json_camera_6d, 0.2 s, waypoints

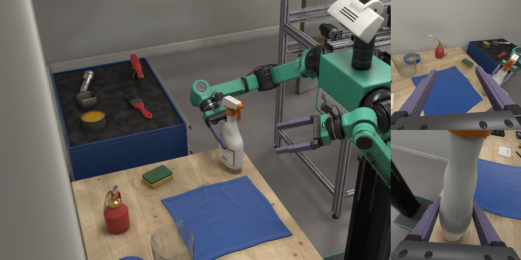R 128 44 1829, 49 82 -29, -83 33 -45, 56. L 242 23 1462, -90 19 41, 14 -74 66, 80. Camera 1138, -4 -84 -54
{"right": {"position": [0.128, 0.044, 1.829], "rotation": [0.275, -0.460, -0.844, -0.830, 0.330, -0.450], "gripper": 0.056}, "left": {"position": [0.242, 0.023, 1.462], "rotation": [-0.422, -0.646, -0.636, 0.144, -0.740, 0.656], "gripper": 0.080}}

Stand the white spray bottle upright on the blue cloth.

{"right": {"position": [0.126, 0.035, 1.816], "rotation": [0.276, -0.458, -0.845, -0.830, 0.329, -0.449], "gripper": 0.047}, "left": {"position": [0.243, 0.023, 1.462], "rotation": [-0.420, -0.646, -0.637, 0.145, -0.741, 0.656], "gripper": 0.080}}
